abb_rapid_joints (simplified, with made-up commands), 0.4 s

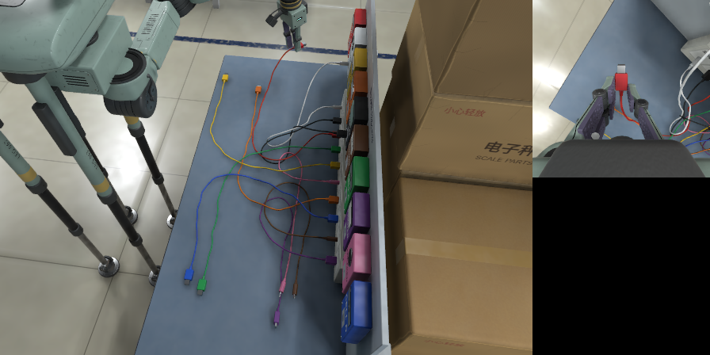R joints -90 101 72 95 -96 -100 -45, 639 357 182, 13 10 -99, 62 -79 1, 19. Torso joints 616. Base. Camera 693 -717 975, -8 56 -82, 99 14 0
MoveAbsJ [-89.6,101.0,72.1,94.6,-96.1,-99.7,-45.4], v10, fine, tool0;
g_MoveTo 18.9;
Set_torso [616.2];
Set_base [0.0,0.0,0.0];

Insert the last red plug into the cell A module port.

MoveAbsJ [-82.2,101.6,71.0,79.6,-95.1,-101.0,-20.9], v150, fine, tool0;
g_MoveTo 0.1;
Set_base [-0.1,0.0,0.0];
